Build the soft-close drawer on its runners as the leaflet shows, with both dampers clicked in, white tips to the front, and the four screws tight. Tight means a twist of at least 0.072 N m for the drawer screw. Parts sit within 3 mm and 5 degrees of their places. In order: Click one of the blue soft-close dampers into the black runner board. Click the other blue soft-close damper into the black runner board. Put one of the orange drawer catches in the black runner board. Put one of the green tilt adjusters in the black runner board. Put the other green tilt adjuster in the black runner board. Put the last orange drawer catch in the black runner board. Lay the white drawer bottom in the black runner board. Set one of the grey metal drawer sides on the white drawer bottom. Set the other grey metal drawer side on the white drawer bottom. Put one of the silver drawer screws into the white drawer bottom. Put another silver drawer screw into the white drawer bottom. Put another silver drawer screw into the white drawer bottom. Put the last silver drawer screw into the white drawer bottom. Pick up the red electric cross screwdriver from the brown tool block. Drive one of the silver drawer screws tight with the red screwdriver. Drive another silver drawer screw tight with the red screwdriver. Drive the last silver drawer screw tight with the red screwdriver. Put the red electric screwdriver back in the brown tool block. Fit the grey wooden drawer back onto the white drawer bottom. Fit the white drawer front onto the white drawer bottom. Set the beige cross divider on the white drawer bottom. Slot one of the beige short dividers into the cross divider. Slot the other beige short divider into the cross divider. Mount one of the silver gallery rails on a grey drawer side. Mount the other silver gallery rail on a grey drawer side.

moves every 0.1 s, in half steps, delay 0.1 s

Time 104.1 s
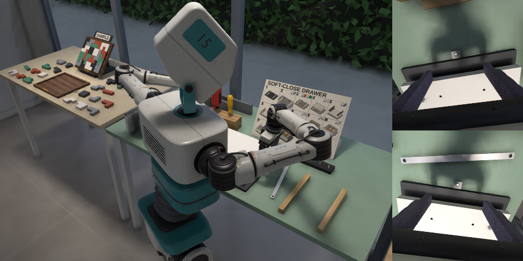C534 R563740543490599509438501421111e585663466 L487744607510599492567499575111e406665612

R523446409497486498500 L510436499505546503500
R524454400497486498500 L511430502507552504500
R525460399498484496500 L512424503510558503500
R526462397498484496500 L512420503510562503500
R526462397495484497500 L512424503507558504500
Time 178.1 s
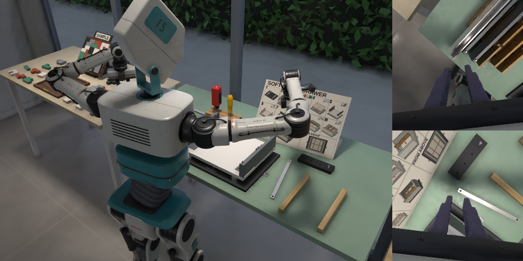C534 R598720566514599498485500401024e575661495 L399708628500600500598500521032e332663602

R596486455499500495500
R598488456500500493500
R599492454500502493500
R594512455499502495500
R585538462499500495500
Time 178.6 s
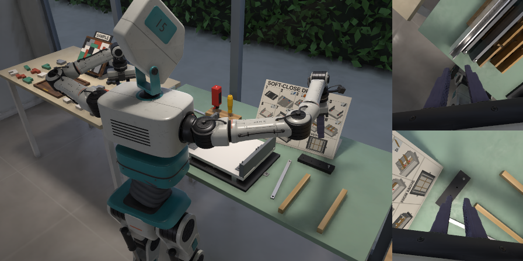C534 R625717553518598497484500401024e575660491 L399708628500600500598500521032e333663602

R563570472
R537592485500500496500
R517600494
R505596499
R499574502
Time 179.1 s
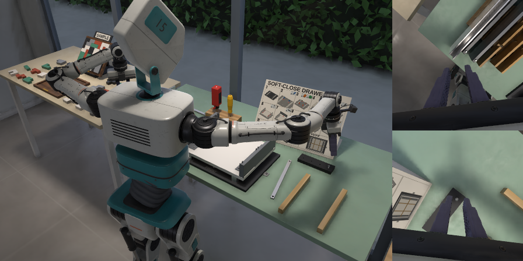C534 R637738547520598497484500401024e576666492 L399708628500600500598500521032e333663602

R499548502
R499522502
hold
hold
hold
R499514497
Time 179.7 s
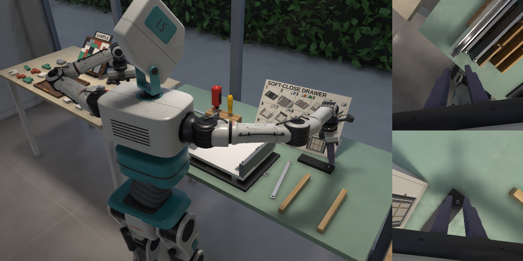C534 R637747548520598497484500401024e576670493 L399708628500600500598500521032e333663602

R498530496
R498536496
R500530500
R499518502
R499506502
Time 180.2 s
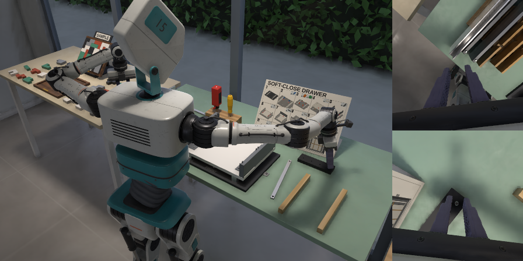C534 R637754547520598497484500401024e576672493 L399708628500600500598500521032e333663602

Re500492500
R500500500498500499476
hold
hold
hold
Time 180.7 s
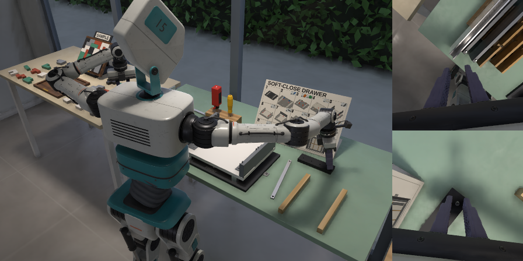C534 R637755547521598496484499401024e576671494 L399708628500600500598500521032e333663602

hold
hold
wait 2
R501482498
R500462500
R500436500
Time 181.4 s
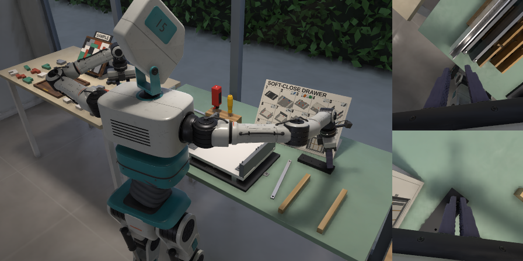C534 R637753547521598496484500401008e576671494 L399708628500600500598500521032e333663602

R500418500
R498404499
R497398501
R489398503499498502500
R477404507499496502500
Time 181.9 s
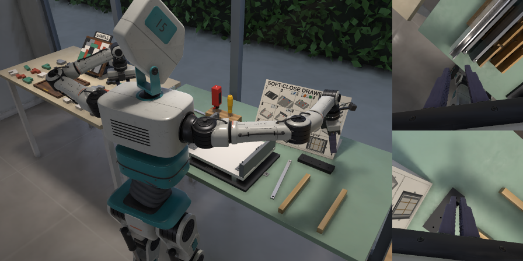C534 R637730547521598497484500401008e576664491 L399708628500600500598500521032e333663602

R452420514500494500500
R428442520500494500500
R410472523499492502500
R401496525499490502500e498496480
R399510526499490502500
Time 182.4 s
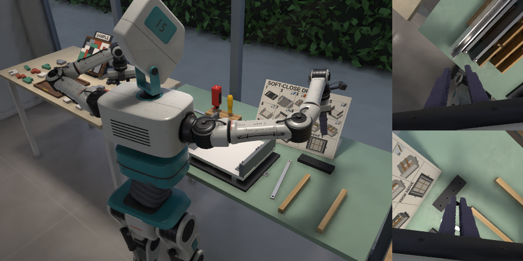C534 R621711552522598498490500400008e575660487 L399708628500600500598500521032e333663602

R398514528501490503500
R398518528500490504500
R398516528500490504500
R397516530499490502500
R397516530499490502500
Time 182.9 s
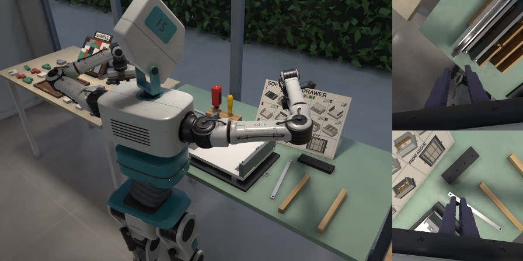C534 R594714559522598500500500400008e575660485 L399708628500600500598500521032e333663602

R398516528501488503500e501488531
R398514528501488503500
R398512528499490502500
R398514528499490502500
R400516527501490503500
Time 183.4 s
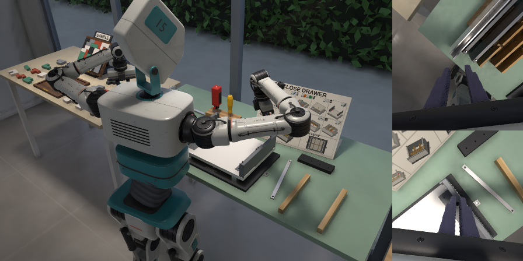C534 R566718566522598502510500400008e575658494 L399708628500600500598500521032e333663602

R399514526501490503500
R398512528499490502500e489486575
R399512529499490502500e484486579
R400514527499490502500e476488584
R399514526502488501500
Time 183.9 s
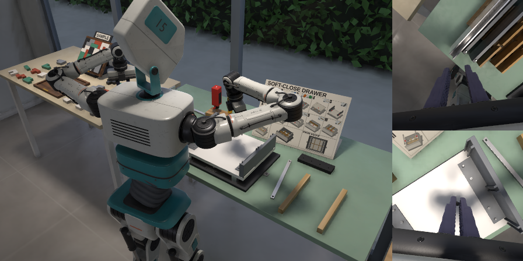C534 R538721574521598503519499402008e572655514 L399708628500600500598500521032e333663602

R399512529502488501500
R399512529501490503500
R400514527499490502500
R400516527500490500500
R406520526502490501500
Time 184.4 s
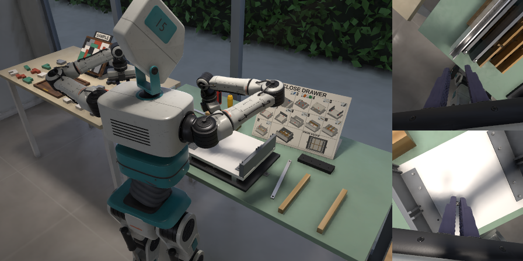C534 R510725581520598505529499404008e561654539 L399708628500600500598501521032e333663602

R418524521502492501500e444504560
R445528514501494503500
R472526509
R488516505
hold
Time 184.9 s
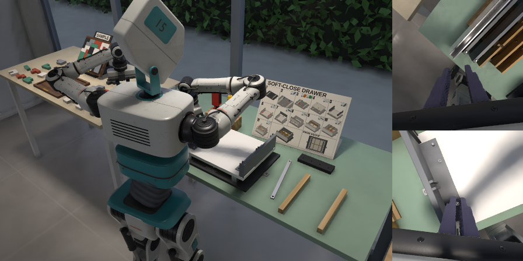C534 R492732586519598507535499406008e548656554 L399708628500600500598500521032e333663602

hold
hold
R503510499501498498500
R505518499
R504522498
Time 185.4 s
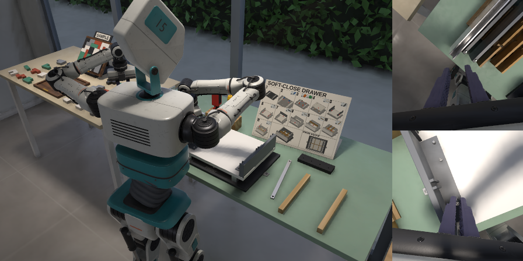C534 R491734586520598507536500407008e547657554 L399708628500600500598500521032e333663602

R503520499
R502520501
R500518500
R500514500
R500510500
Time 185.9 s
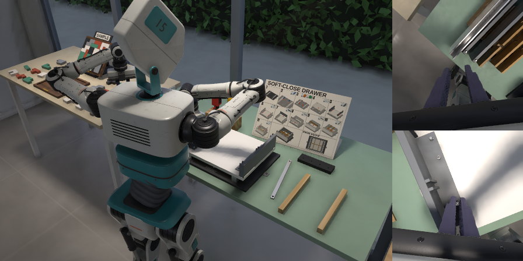C534 R492739586520598507536500407008e548660554 L399708628500600500598500521032e333663602

R500508500
R500506500
R500504500
hold
hold
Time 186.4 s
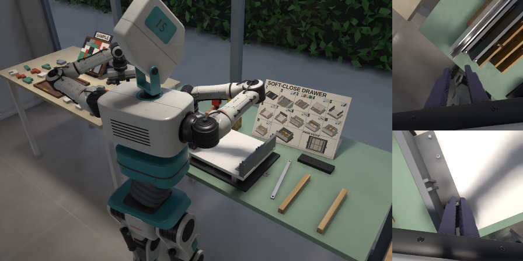C534 R492741586520598507536500407008e548661555 L399708628500600500598500521032e333663602

hold
R500502500
R500506500
R500510500
R500512500
R500512500
R500512500
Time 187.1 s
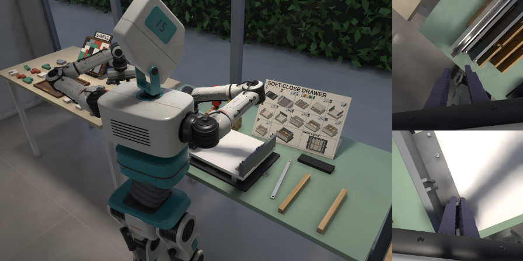C534 R492743586520598507536500407008e548662555 L399708628500600500598500521032e333663602

R500510500
R500510500
hold
hold
R503502499500500500515
R503500499500500500510
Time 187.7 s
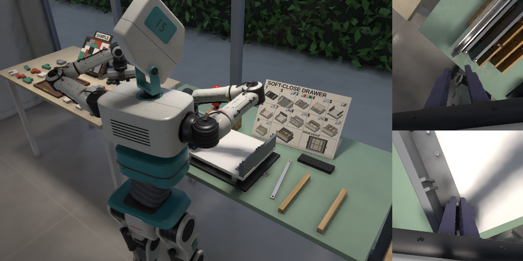C534 R492745586519598508536500407008e547664555 L399708628500600500598500521032e333663602

hold
hold
hold
hold
hold
R500482500
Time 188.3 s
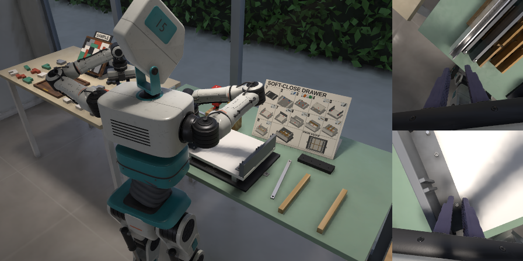C534 R492745586520598508536500407018e548664555 L399708628500600500598500521032e333663602

R502464497
R516446489499504502500
R535436476498508503500
R555440463498512503500
R569450455499514506500
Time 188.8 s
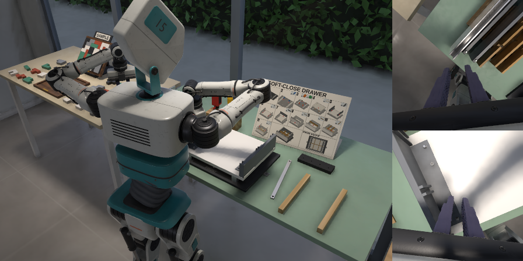C534 R497732583518598506532500405018e552658550 L399708628500600500598500521032e333663602

R575456451498516508500e563480409
R577462448496518507500
R578464446497518505500
R578464446497516505500
R577464448499516506500
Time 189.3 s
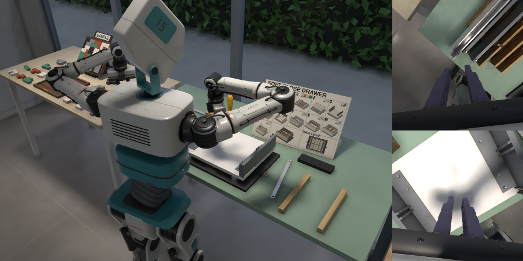C534 R518721569512599503517501401018e569654524 L399708628500600500598500521032e332663602

R577464448499518506500
R577464448498518508500
R579464449496518507500
R579466449499518506500
R577468448499516506500
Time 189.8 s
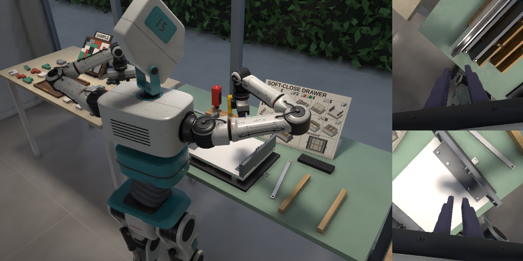C534 R540711554505600500500500400018e575657494 L399708628500600500598500521032e332663602

R573472450499516506500
R568482456498514503500
R549500468499510502500
R529512482499506502500
R513510494
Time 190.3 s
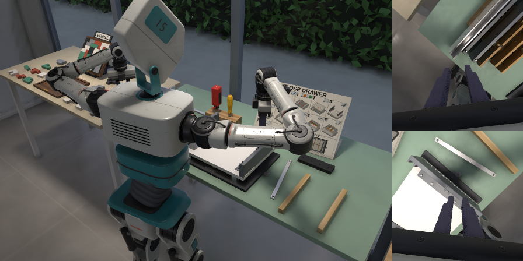C534 R557707543500600500488500401018e573662474 L399708628500600500598500521032e332663602

R503504499
hold
hold
B499500499
B496500489
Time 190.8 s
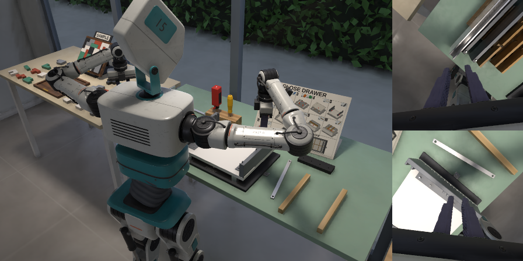C534 R557708543500600500487500401018e572663472 L399708628500600500598500521032e332663602

B489500472
R502500497500502500500 L501498498 B482501456
L502498497 B479501447
B479501446
R499500502 B482501455
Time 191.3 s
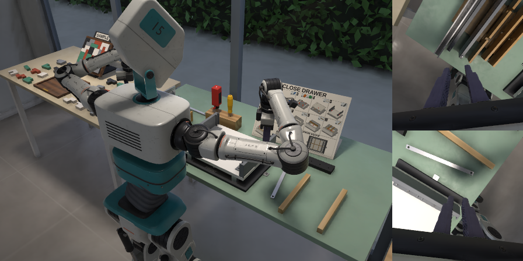C534 R556708518500600500473500404018e563663451 L412708626500600500600500507032e341663608

B488500471
B496500488
R500500504 L499502502 B501500490
B501500478
R501500498 L502500501 B500500462
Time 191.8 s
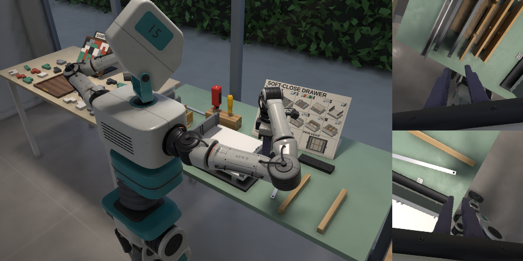C534 R554708505500600500464500407018e553663434 L420708624500600500600500498032e348663613

B500500449
B500500439
L502500501 B500500433
B500500429
R499500497 B500500429
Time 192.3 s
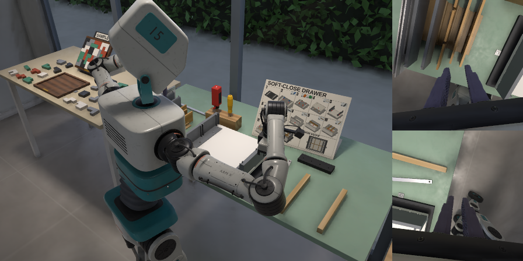C534 R552708478500600500445500417018e537663411 L447708624499600500597500477032e372663628

B500500433
B500500440
B500500449
B500500460
R501500503 B500500474
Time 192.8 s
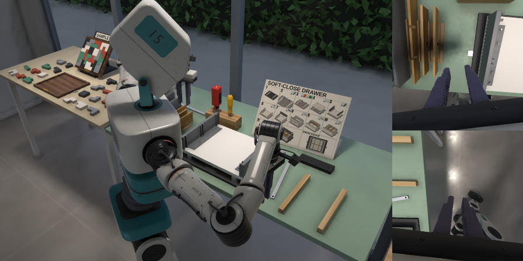C534 R543708451500600500427500432018e512663388 L475708617499600500589501455032e405663639

L499500502 B500500489
R501500503 L496500502
hold
L500500500
hold
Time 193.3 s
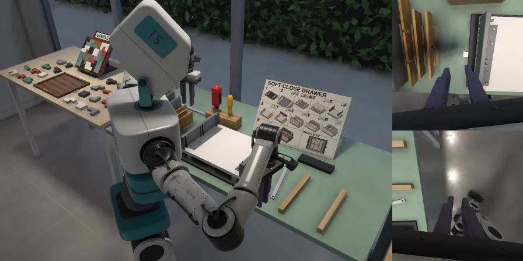C534 R541708448500600500425500434018e507663385 L478708616500600500588500452032e411663640

hold
hold
L506498506500492500530
L514496515500484500500
L524494526500474500500
L534490536500462500500
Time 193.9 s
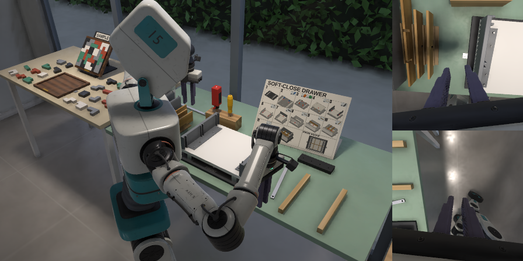C534 R541708448500600500425500434018e507663385 L479707618500600500590500457033e412663640

L543486549500450500500
L553484557500440500500
L560484563503432499500
L563484567503428499500
L563482567501428498500e556478496
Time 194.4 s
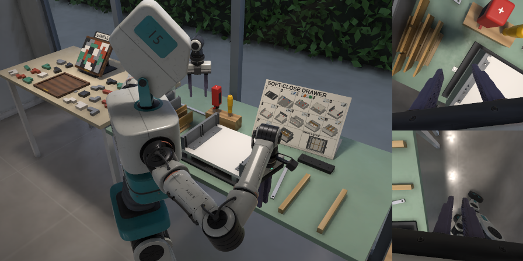C534 R541708448500600500425500434018e507663385 L492703631499600499600501506062e422661641

L563482567501428498500
L559482565503432499500
L555486560503438499500
L547494551503448499500
L537502540503458499500
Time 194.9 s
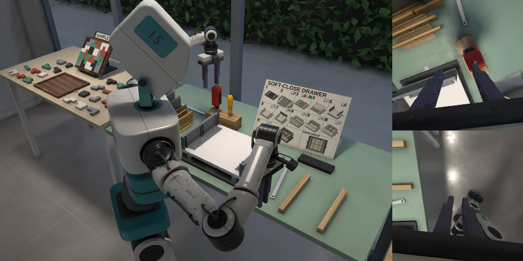C534 R541708448500600500425500434018e507663385 L508699649499600499575501566062e439656639

L526514527503472499500
L516520516503484499500
L508514507
L501504503501498498500
hold
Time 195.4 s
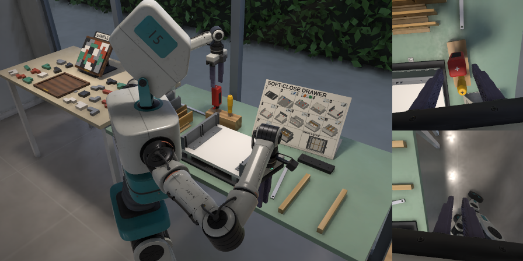C534 R541708448500600500425500434018e507663385 L515702656499600500557501582062e446656637

L500500500
L500504500
L500518500501500498500
L500538500501498498500
L500562500
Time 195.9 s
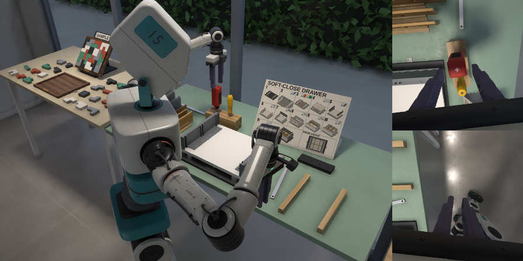C534 R541708448499600500425500434018e507663385 L515704656501600500557500582062e444657637

L500578500e483522506
L500586500
L500582500
L500564500
L500544500501500498500
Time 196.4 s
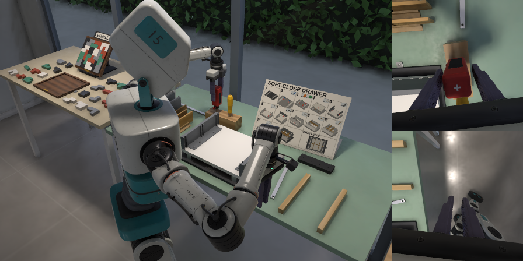C534 R541708448499600500425500434018e507663385 L514724656500600500556500583062e441664639

L500522500
L500506500
hold
L503498499500500500460
L500500500500500500460
L500500500500500500460
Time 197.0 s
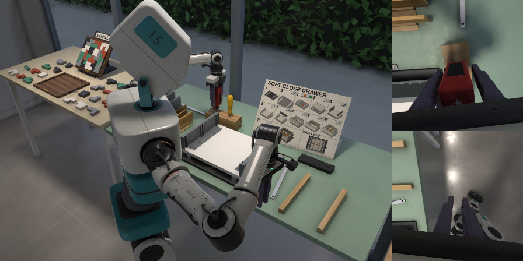C534 R541708448500600500425500434018e507663385 L515730656501600501556499583062e441666639

L500500500500500500460
L500500500500500500460
L500500500500500500490
L500500500500500500490
L500500500500500500490
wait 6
L499500502
hold
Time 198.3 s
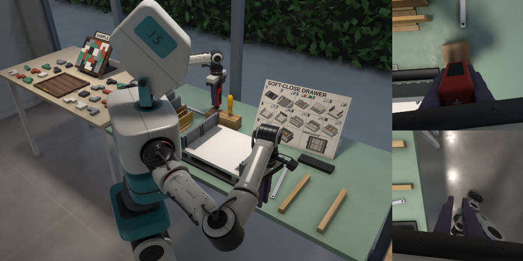C534 R541708448500600500425500434018e507663385 L515730656501600501556499583042e441666639

hold
hold
L500482500
L500464500
L500444500
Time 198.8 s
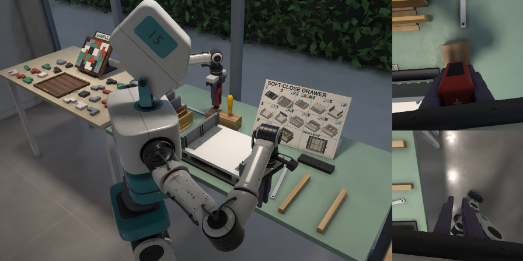C534 R541708448499600500425500434018e507663385 L514729656501600500556499583042e441666639

L500434500
L500430500
L500432496502502501500
L495432485500510500500e498468496
L491430469500520500500e492472498
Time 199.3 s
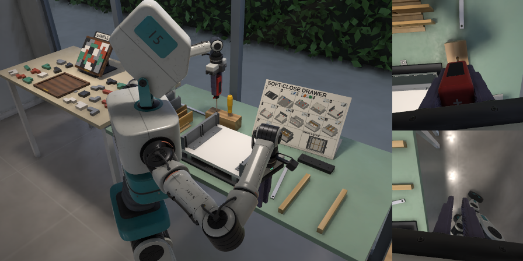C534 R541708448499600500425500434018e507663385 L514712656501600501557499582042e442660638

L481444449500534500500e483484502
L475460432500546500500
L470470417499556502500
L469472407499562502500
L466474404499564502500
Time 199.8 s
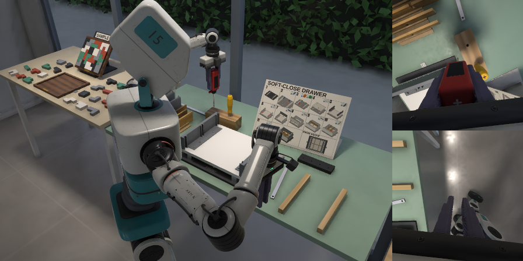C534 R541708448499600500425500434018e507663385 L509699641501600501582498557042e437656639

L466474401499566502500
L466476401499566502500
L466476401498566503500e497480498
L467474402498566503500e500470496
L467474402499566502500e511472493
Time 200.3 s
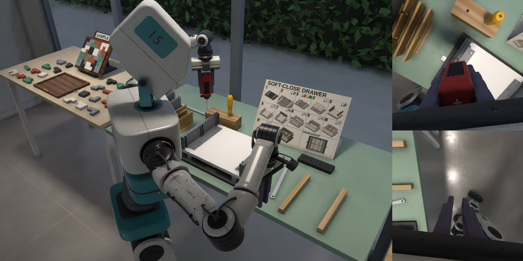C534 R541708448499600500425500434018e507663385 L500692614501600501600499498042e435654639

L468482405499564502500e518480492
L469494410499558502500e519478491
L474528426498548503500e509488496
L481562445496536502500e503508502
L490584466497522501500e500526507
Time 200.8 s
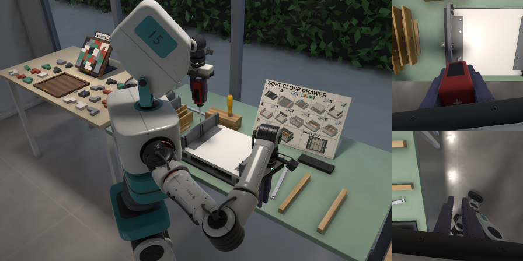C534 R541708447499600500425500434018e507663385 L491691590500600502584501446042e438648637

L496586486497510501500e495530509
L499566495
L499542497
L500518500
L500504500
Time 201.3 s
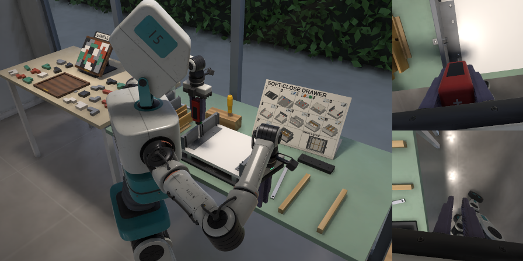C534 R541708448500600500425500434018e507663385 L490711586500600500578500437042e438654638

hold
hold
L505504503501500498500
L509510505
L505512503
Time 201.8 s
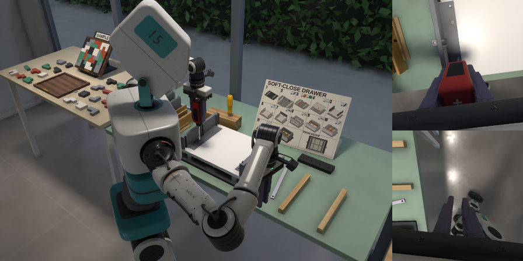C534 R541708448500600500425500434018e507663385 L491712586500600500578500437042e438655639

L503512499
L500512500
L500516500
L500518500
hold
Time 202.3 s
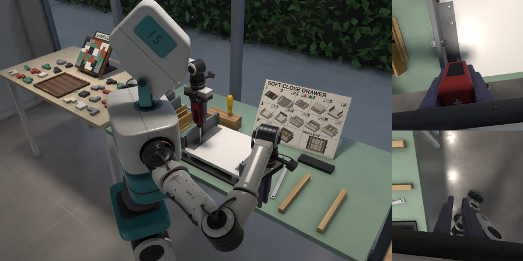C534 R541708447500600500425500434018e507663385 L491714586501600500578500437042e438656639

L501520503
hold
hold
hold
hold
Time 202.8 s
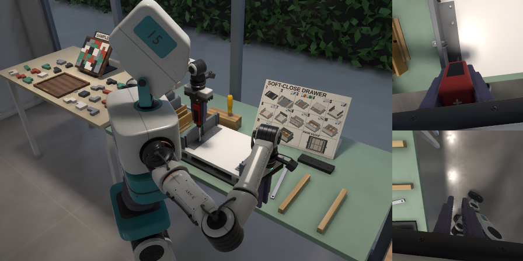C534 R541708447500600500425500434018e507663385 L491714586500600501578501437042e439655638

L499520502
hold
hold
hold
L499520502
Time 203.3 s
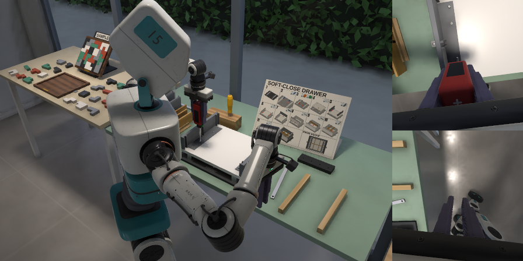C534 R541708447500600500425500434018e507663385 L491714586500600500578500437042e439656639

hold
hold
L503520499
hold
L501520505
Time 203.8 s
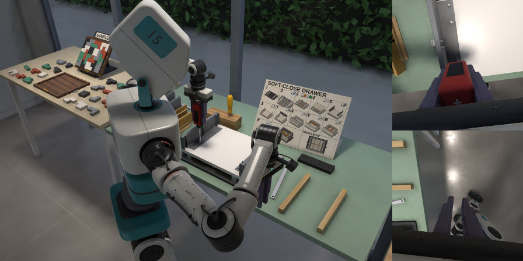C534 R541708447500600500425500434018e507663385 L491715586499600500578501437042e439656639

hold
hold
L499520502
hold
hold
